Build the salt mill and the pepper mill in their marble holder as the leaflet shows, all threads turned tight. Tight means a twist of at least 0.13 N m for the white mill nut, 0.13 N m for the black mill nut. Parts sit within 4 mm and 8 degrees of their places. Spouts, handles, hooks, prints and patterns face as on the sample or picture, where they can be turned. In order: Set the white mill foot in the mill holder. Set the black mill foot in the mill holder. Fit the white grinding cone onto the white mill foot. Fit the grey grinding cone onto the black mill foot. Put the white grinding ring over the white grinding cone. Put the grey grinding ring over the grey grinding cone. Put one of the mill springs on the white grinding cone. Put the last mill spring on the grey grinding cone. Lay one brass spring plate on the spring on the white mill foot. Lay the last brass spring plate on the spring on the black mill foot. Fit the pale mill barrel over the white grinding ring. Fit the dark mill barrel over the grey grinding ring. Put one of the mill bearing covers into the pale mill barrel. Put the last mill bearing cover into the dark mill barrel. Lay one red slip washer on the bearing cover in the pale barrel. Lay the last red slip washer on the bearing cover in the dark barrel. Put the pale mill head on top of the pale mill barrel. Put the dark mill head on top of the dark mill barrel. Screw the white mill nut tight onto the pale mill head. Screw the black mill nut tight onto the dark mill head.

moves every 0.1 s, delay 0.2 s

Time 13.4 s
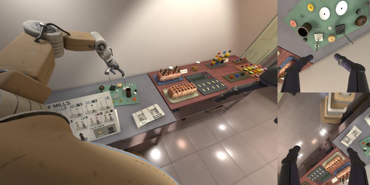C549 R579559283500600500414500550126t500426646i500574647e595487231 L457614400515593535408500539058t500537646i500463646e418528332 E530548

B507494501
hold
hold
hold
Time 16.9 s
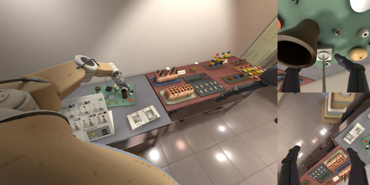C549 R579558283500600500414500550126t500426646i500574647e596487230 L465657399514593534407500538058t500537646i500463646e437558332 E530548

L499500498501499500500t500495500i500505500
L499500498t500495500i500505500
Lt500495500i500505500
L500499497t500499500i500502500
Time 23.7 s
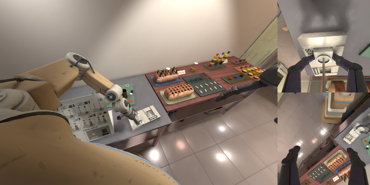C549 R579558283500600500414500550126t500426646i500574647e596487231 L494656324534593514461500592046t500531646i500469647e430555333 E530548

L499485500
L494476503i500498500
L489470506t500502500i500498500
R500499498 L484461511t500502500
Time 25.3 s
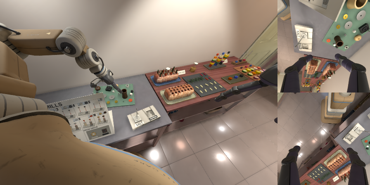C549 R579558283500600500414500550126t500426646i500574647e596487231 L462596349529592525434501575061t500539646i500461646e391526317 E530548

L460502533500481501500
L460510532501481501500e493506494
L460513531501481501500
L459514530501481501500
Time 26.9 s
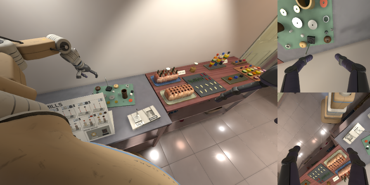C549 R580559283500600500414500550126t500426646i500574647e597487230 L404615392501593537400500502061t500539646i500461646e389534315 E530548

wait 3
L501498498
hold
hold
B500500499
B499502489
B498505471
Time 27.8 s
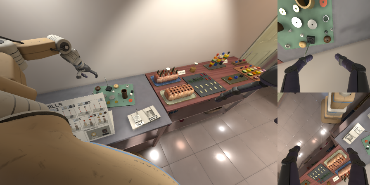C549 R580558283500600500414500550126t500426646i500574647e597487231 L404615392500593538400500502061t500539646i500461646e389534315 E530548

L501498498 B497507458
B497508454
B498507463
B499504479
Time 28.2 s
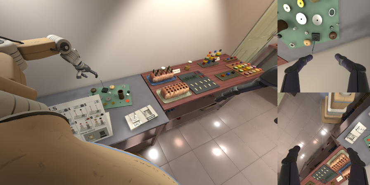C549 R579558283500600500414500550126t500426646i500574647e596487229 L404615392501593538400500502061t500539646i500461646e390534317 E530548

hold
hold
hold
hold
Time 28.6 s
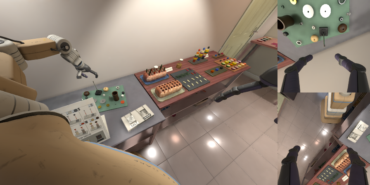C549 R580559283500600500414500550126t500426646i500574647e597487230 L404615392500593537400500502061t500539646i500461646e389534315 E530548

hold
L500504498
L500511498
L500519498
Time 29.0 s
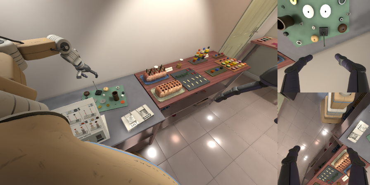C549 R580558283500600500414500550126t500426646i500574647e597487231 L404615392500593538400500502061t500539646i500461646e388534315 E530548

L500525498
L499534497
L499541497
L499543497
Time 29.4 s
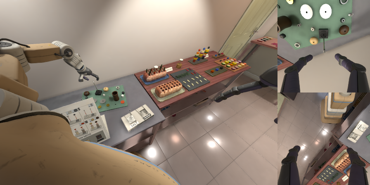C549 R580558283500600500414500550126t500426646i500574647e597487231 L404623392500593537400500502061t500539646i500461646e390537317 E530548

L500542497
L500536497501501500500
L500529498
L500519498
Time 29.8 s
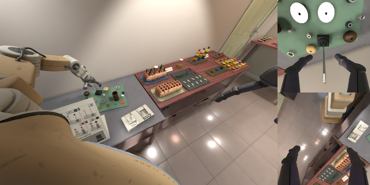C549 R580558283500600500414500550126t500426646i500574647e597487231 L404642391500593537400500502061t500539646i500461646e395544320 E530548

L500510498
L500503498500500500500
hold
hold
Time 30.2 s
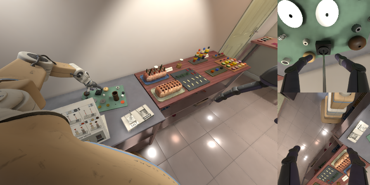C549 R580558283500600500414500550126t500426646i500574647e597487230 L403652391501593538400500503061t500539646i500461646e399549322 E530548

hold
hold
hold
L500497499
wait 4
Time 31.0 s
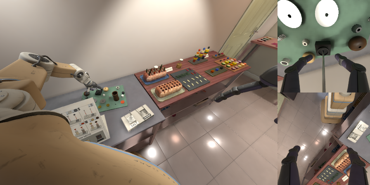C549 R579558283500600500414500550126t500426646i500574647e597487231 L403652391501593537400500503061t500539646i500461646e399549322 E530548

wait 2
L501501498500502499500
L501505497500504499500
L501510497500504500500
L501512498500503500500
L500510498
L501506498t500495500i500505500
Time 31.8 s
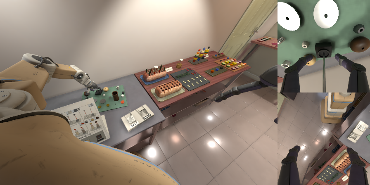C549 R579558283500600500414500550126t500426646i500574647e597487231 L404655391503593537400500507061t500539646i500461646e400552323 E530548

L500502498
L500500498t500495500i500505500
L500500498t500495500i500505500
Lt500495500i500505500
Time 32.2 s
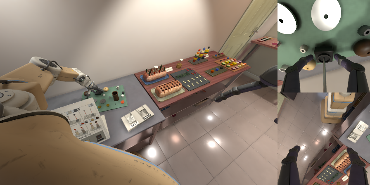C549 R579558283500600500414500550126t500426646i500574647e597487231 L403659391504593537400501508054t500535646i500465647e402555323 E530548

L501499498t500496500i500505500
Li500505499
Lt500489498i500518496
Lt500480494i500529490
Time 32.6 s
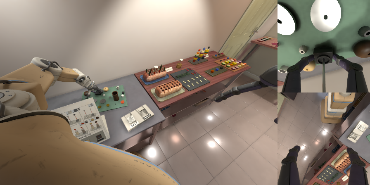C549 R579558283500600500414500550126t500426646i500574647e597487231 L403660391503593537400500508047t500532646i500468647e402555323 E530548

Lt500477493i500532489
Lt500476492i500533488
L500497499
L501491498
L502483498
L506474496501499501500
L511467493500497501500
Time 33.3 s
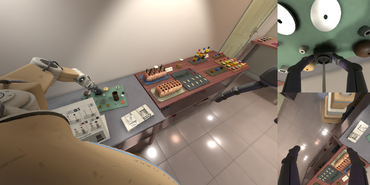C549 R579558283500600500414500550126t500426646i500574647e597487231 L404659391504593537400500508044t500530646i500470646e402554323 E530548

L520459489500495500500
L527456486500494500500
L534455485500493500500
L538460484499492500500
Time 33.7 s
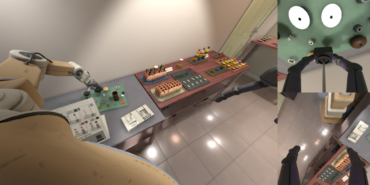C549 R580558283500600500414500550126t500426646i500574647e597487231 L410644388501593538400500503044t500530646i500470646e393543319 E530548

L544469483499492500500
L549477483500492500500e522490517
L551489484500492500500e532493522
L554498483500491500500e540499525
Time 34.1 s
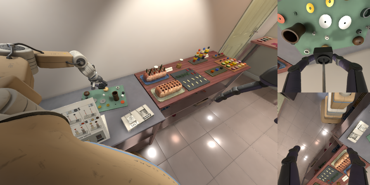C549 R580559283500600500414500550126t500426646i500574647e597487231 L427629382497593538400500492044t500530646i500470646e396538322 E530548

L554506482499491500500e547503525
L553509480499491500500
L551510478500492500500
L549510476500492499500
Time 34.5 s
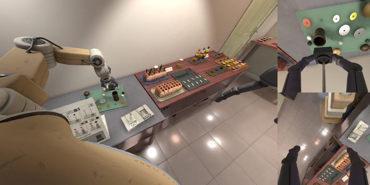C549 R579558283500600500414500550126t500426646i500574647e596487231 L449629375492593537402500479044t500530646i500470646e415539332 E530548

L549510473500491499500e554509509
L547509471500491500500e560502505
L547509468500492500500e563499500
L546509467500492500500e563500494
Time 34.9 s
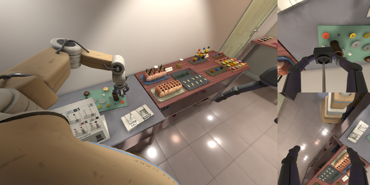C549 R579558283500600500414500550126t500426646i500574647e596487231 L470634364488593536406500467044t500530646i500470646e438542335 E530548

L543510467500492500500e559502489
L543512467500492499500e555510484
L542516467499492499500e553515479
L539519469499493500500e552516474
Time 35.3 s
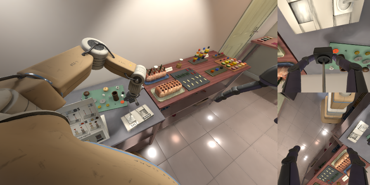C549 R579558283500600500414500550126t500426646i500574647e596487231 L489639351483592534410500456044t500530646i500470646e463543331 E530548

L533521475500495500500
L524519483501496499500
L514516489500497499500
L507510494
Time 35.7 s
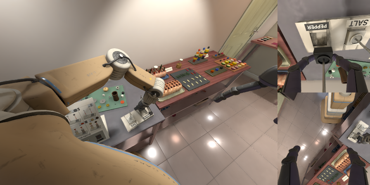C549 R579559283500600500414500550126t500426646i500574647e595487231 L503647341480593532415499448044t500530646i500470646e477549323 E530548

L502504497
hold
hold
hold
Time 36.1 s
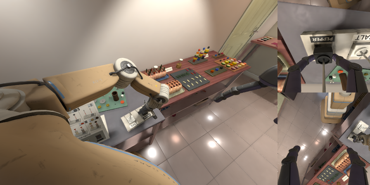C549 R579559283500600500414500550126t500426646i500574647e596487231 L508653337480593531416500446044t500530646i500470646e482554318 E530548

hold
L498499500
L497500500
hold
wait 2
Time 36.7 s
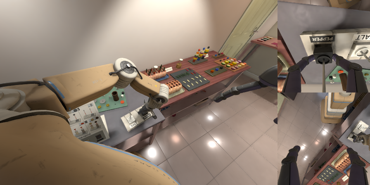C549 R579559283500600500414500550126t500426646i500574647e596487231 L508653338480593531416500446044t500530646i500470646e482554319 E530548

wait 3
L499499499501501500500
L500500498501503500500
L500502498
L499503499
L499505499
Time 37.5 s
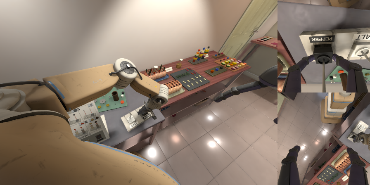C549 R579559283500600500414500550126t500426646i500574647e596487231 L508654337480593533415500448044t500530646i500470646e482554318 E530548

L499505499
L499503499
L499501499
hold
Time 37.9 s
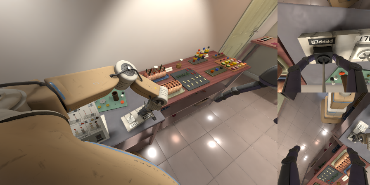C549 R579559283500600500414500550126t500426646i500574647e596487231 L508656337480593533415500448044t500530646i500470646e482556318 E530548

hold
Lt500483495i500525492
Lt500494499i500509499
Lt500501500i500499500
L499496499t500503500i500497500
L499491500t500505500i500496500
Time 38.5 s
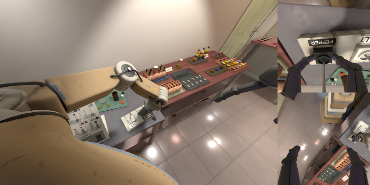C549 R579559283500600500414500550126t500426646i500574647e596487231 L508657337481593533415500448045t500531646i500469647e482556317 E530548

L498485500t500506500i500495500
L497476501500501500500t500504500i500497500
L494467503t500499500i500501500
L485462511500501500500t500492499i500511498e486471516
